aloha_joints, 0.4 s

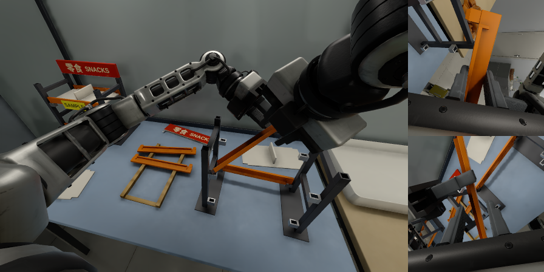R joints 110 24 -84 121 -100 82 132, 393 16 362, 50 25 -83, -40 -78 -48, 35. L joints 68 32 -55 85 -57 76 13, 457 9 329, -25 -86 -44, -42 -32 85, 26. Torso joints 444. Base. Head 24 39. Camera 118 35 548, 70 32 -63, 41 -91 0
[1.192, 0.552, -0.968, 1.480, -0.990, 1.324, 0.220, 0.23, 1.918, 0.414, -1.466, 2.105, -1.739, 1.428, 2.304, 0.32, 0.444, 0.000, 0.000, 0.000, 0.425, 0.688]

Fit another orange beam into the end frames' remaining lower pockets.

[1.192, 0.552, -0.968, 1.480, -0.989, 1.325, 0.222, 0.00, 1.846, 0.379, -1.534, 2.068, -1.853, 1.375, 2.310, 0.32, 0.444, 0.000, 0.000, 0.000, 0.425, 0.688]
